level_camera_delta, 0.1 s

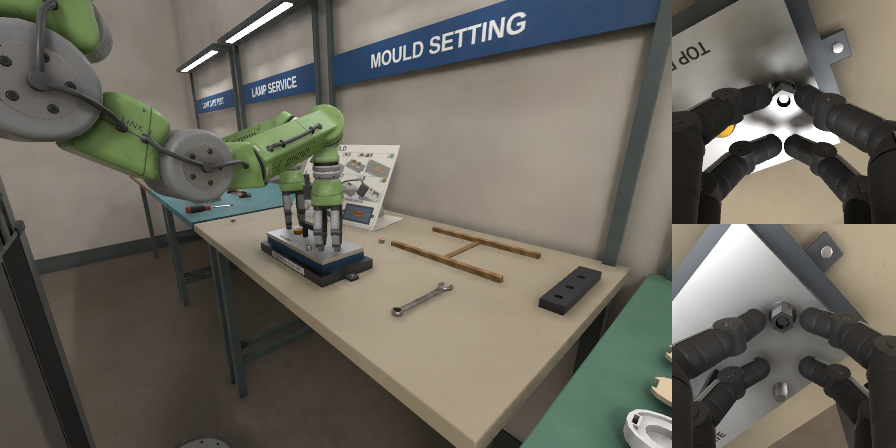R -23 251 688, 1 100 0, -10 0 -99, 20, tips 18 -18 146, 18 18 147, -18 18 146, -18 -18 146. L -126 251 868, 0 100 0, -20 0 98, 13, tips 18 14 147, 18 -15 147, -18 -8 144, -18 8 144. Base. Camera 325, -1 29 96, 100 3 0

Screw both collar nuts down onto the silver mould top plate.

R502501490500439500499t500500500i500500500m500499500r500501500 L497500506500455500506t500504500i500496500m500495501r500506501 B500500500
